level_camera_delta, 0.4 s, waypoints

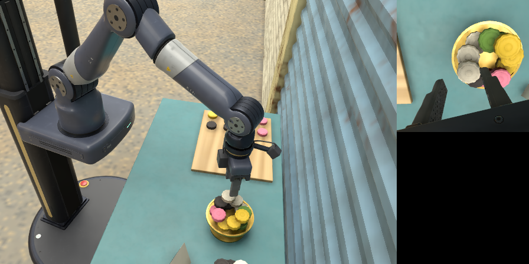R 122 661 563, 0 100 0, 12 0 -99, 48. Base. Camera 792, 3 65 75, 100 -5 0

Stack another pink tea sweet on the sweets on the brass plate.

R532475573500514500500 B500500500
